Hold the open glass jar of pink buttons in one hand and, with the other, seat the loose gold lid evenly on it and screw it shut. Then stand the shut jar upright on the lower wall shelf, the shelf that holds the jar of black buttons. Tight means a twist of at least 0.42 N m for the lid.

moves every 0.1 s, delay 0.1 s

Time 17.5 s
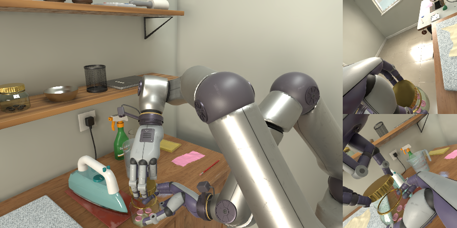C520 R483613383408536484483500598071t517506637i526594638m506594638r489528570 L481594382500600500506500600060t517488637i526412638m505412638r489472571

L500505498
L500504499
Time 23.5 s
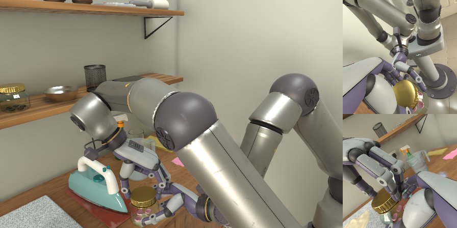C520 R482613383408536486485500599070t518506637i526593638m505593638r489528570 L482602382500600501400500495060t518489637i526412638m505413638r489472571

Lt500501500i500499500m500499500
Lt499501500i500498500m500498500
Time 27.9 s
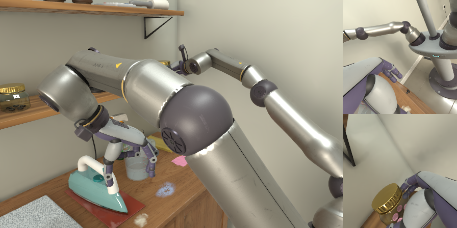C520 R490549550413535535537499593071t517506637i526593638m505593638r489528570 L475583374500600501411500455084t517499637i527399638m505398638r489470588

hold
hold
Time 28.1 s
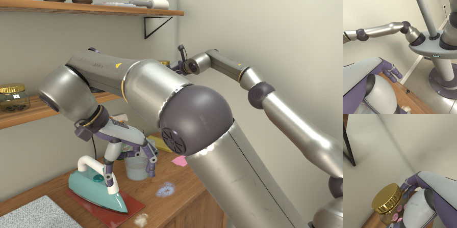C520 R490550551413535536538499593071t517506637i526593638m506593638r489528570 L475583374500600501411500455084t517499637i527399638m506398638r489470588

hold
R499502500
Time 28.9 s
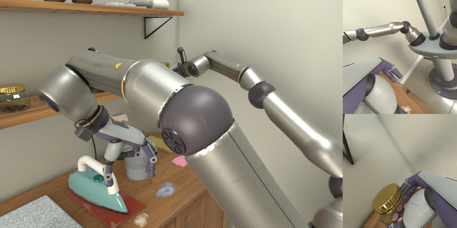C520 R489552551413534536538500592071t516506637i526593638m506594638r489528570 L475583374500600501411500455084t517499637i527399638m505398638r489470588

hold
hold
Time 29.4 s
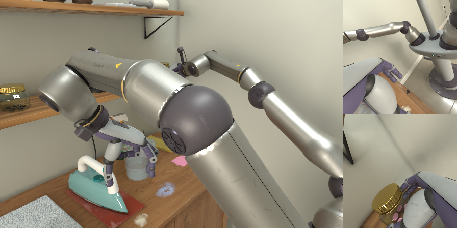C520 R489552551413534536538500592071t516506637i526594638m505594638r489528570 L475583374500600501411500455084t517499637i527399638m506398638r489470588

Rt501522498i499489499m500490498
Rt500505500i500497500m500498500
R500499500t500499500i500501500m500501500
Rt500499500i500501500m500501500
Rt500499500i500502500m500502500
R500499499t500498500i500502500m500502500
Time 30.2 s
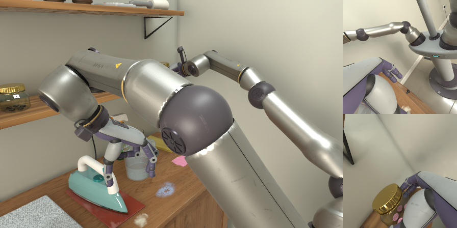C520 R489551550413534536538500592078t516503637i527597638m505597638r489528571 L475583374500600501411500455084t517499637i527399638m505398638r489470588

R506500497i501510500m500510500r500501512
R512498494t500496500r500502510
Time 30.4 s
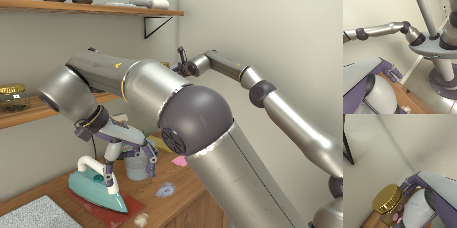C520 R489551550413534536538500592093t517496637i527605638m505605638r489528578 L475583374500600501411500455084t517499637i527399638m506398638r489470588

R517497493r500502507
R524497490r500501505
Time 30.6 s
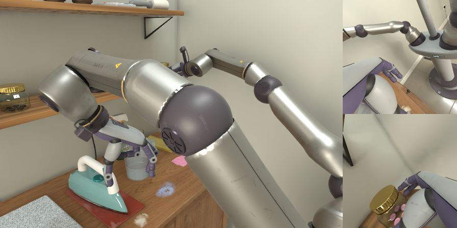C520 R492551549413534536538500592098t517493637i528608638m506608638r489530584 L475583374500600501411500455084t517499637i527399638m505398638r489470588

R530497487t500501500
R533495485
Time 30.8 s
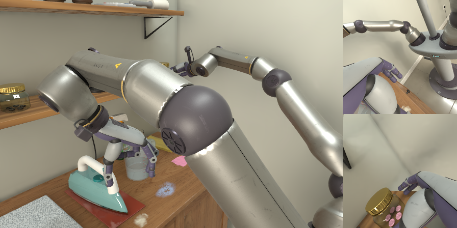C520 R498550546413534536539500592098t516494637i528608638m505608638r489530587 L475583374500600501411500455084t517499637i527399638m506398638r489470588

R532496486
R532497487
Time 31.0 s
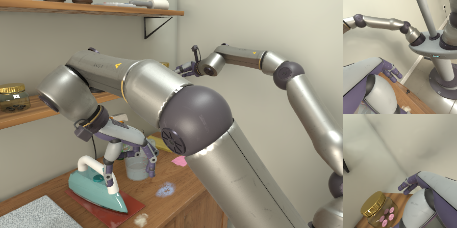C520 R505549543413534536539500592097t517494637i528608638m506608638r489530588 L475583374500600501411500455084t517499637i527399638m506398638r489470588

R527497488
R520498491r500501500
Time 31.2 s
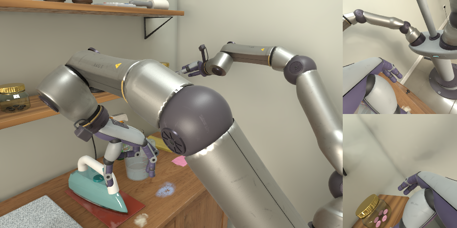C520 R512548541413534536539500592097t517494637i528608638m506608638r489530588 L475583374500600501411500455084t517499637i527399638m505398638r489470588

R514498494
R509499496
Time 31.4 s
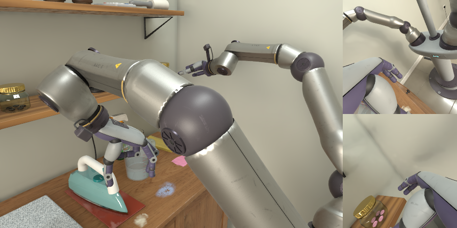C520 R516548539413534536538500592097t517495637i528608638m505608638r489531588 L475583374500600501411500455084t517499637i527399638m506398638r489470588

R505500498
hold
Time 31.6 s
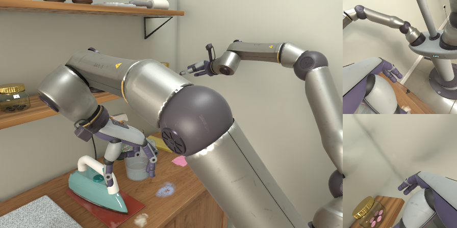C520 R517548538413534536538500592097t517495637i528608638m506608638r489531588 L475583374500600501411500455084t517499637i527399638m505398638r489470588

hold
hold
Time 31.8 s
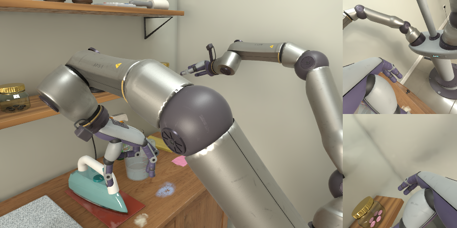C520 R518548538413534536538500592097t517495637i528608638m505608638r489531588 L475583374500600501411500455084t517499637i527399638m506398638r489470588

hold
hold
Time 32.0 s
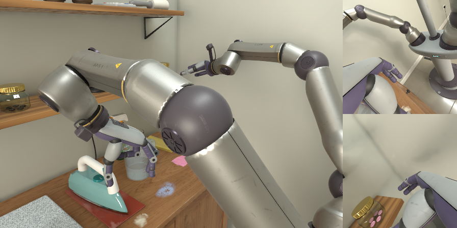C520 R518548538413534536538500592097t517495637i528608638m506608638r489531588 L475583374500600501411500455084t517499637i527399638m505398638r489470588

hold
hold
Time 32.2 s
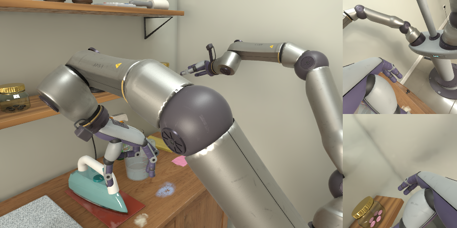C520 R518548538413534536538500592097t517495637i528608638m506608638r489531588 L475583374500600501411500455084t517499637i527399638m506398638r489470588

hold
hold
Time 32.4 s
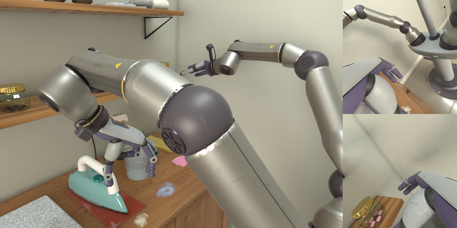C520 R518548538413534536538500592097t517495637i528608638m506608638r489531588 L475583374500600501411500455084t517499637i527399638m505398638r489470588

done
